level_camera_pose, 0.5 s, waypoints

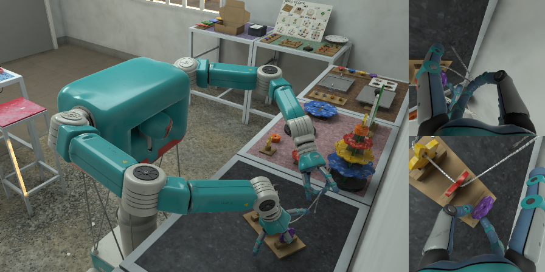R 248 762 694, 41 89 22, 47 0 -88, 22, tips 0 -18 123, 96 0 108, 0 18 123, -96 0 108. L 372 685 783, 25 65 -72, 95 -2 31, 0, tips 0 4 112, 75 0 121, 0 -4 113, -75 0 122. Base. Camera 817, 2 53 85, 100 -3 0
R562690423541589522547500412022t500500500i500500500m500500500r500500500 L593671446525565428595498531000t500500500i500500500m500500500r500500500 B500500500

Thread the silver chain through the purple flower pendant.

R562690423541589522547500412006t500510500i499500501m500493500 Lt500493494m500511492
